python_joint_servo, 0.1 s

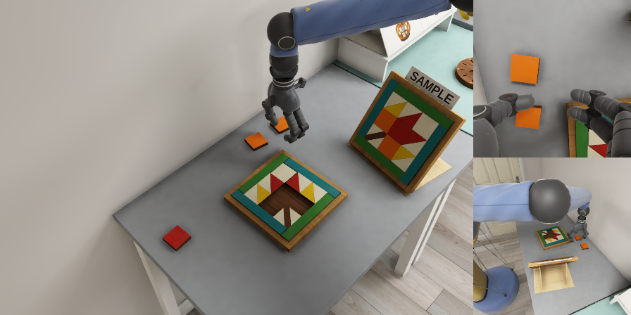R joints 101 35 -115 84 -72 11 -34, 874 -285 55, -1 0 -100, -99 13 1, 54, tips 0 -39 163, 15 38 164, -15 37 164. Torso joints 714. Base. Camera 203 460 1045, 52 -43 -74, -68 -73 -6
arm.servo_j([1.756, 0.613, -2.016, 1.462, -1.255, 0.186, -0.597])
arm.gripper.move(0.054)
arm.move_thumb(0.000, -0.039, 0.163)
arm.move_index(0.015, 0.038, 0.164)
arm.move_middle(-0.015, 0.037, 0.164)
torso.move(0.714)
base.move(0.000, 0.000, 0.000)

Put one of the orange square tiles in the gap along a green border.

arm.servo_j([1.738, 0.604, -2.026, 1.353, -1.247, 0.198, -0.643])
arm.gripper.move(0.053)
arm.move_index(0.015, 0.037, 0.164)
